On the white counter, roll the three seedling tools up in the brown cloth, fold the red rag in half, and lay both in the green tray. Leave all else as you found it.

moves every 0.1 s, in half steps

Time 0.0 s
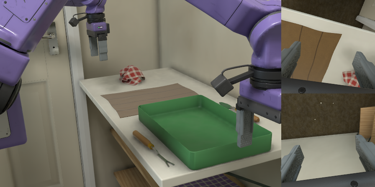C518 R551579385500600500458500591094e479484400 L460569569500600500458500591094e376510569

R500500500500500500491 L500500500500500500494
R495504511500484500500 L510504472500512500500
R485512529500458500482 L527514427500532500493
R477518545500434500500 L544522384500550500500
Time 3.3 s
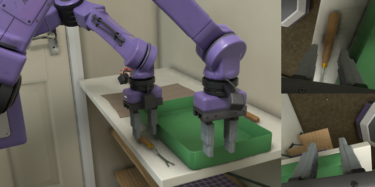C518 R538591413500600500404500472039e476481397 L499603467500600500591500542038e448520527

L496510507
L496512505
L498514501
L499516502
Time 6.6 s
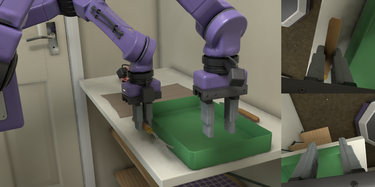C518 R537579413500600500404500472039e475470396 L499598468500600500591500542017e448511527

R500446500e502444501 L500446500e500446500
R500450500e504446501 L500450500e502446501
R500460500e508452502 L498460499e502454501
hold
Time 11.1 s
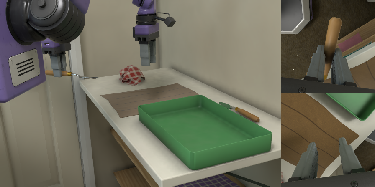C518 R504569536500600500460500408039e478460477 L427577540500600500540501592017e360474525

B500500534
L502500499 B500500524
B500500513
R503500497 L504500499 B502500504
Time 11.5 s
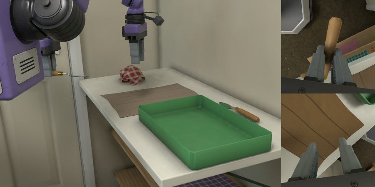C518 R496569544500600500467500406039e475460484 L420577543500600500533500594017e354474522

B510500500
B521500499
R502502507 L501502504500500500500 B533500500
B544500500
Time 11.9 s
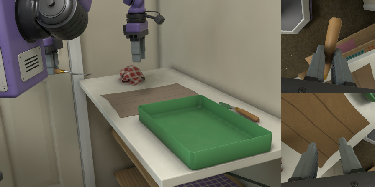C518 R498569550500600501467501406039e477460491 L421576550500600500533500594017e355474530

B553500500
B560500499
R500500500 B565500499
B568500500
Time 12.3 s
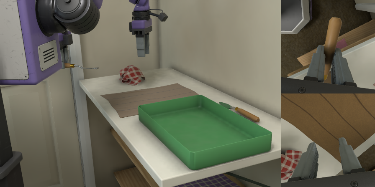C518 R503569575500600500467500406039e481460515 L426577574500600500533500594017e360474554

B568500500
B566500500
B562500500
B556500500
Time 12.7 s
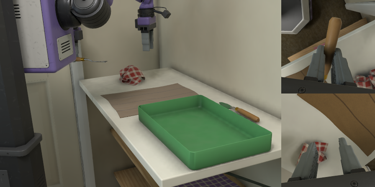C518 R508569603500600500467500406039e486460542 L431577602500600500533500594017e365474581

B548500500
B538500500
B527500500
B514500500
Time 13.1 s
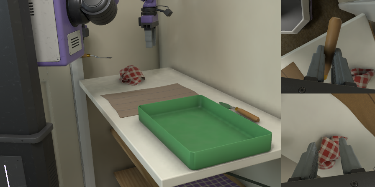C518 R511570619500600500467500406039e489460559 L434577619500600499533501594017e368474598

B504500497
B500500490
B500500480
R502500499 B500500469
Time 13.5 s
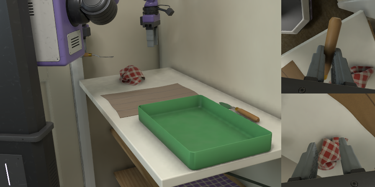C518 R514569616500600500465500406039e491460558 L437577618500600500536500593017e371474600

L503502503 B500500458
R504502499 B500500449
L503498497 B500500441
B500500434
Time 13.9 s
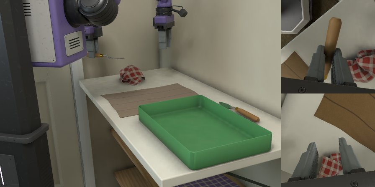C518 R527569601500600500452500412039e496460545 L451577613500600500548500587017e383474604

B500500427
R501500498 B500500423
B500500419
B500500418
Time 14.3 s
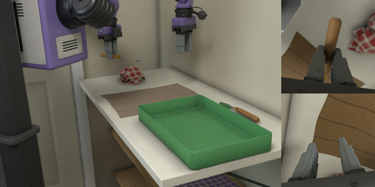C518 R543569572500600500434500425039e500459524 L472577601500600500567500575017e403474607

B500500417
B500500418
B500500420
L500500500 B500500425
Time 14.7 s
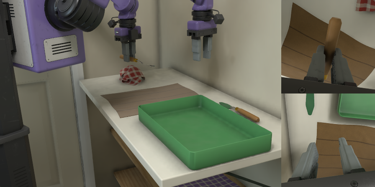C518 R553569537500600500418500443039e500459502 L490577582500600500582500557017e425474605

B500500430
B500500437
B500500444
R499498502 B500500453
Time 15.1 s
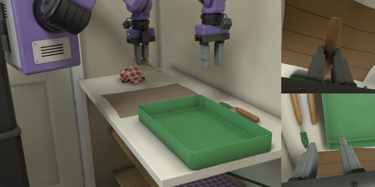C518 R554569509500600500409500459039e495459484 L501577565500600500592500540017e441474600

B500500463
B500500473
R499500504 L497500503 B500500484
R500500506
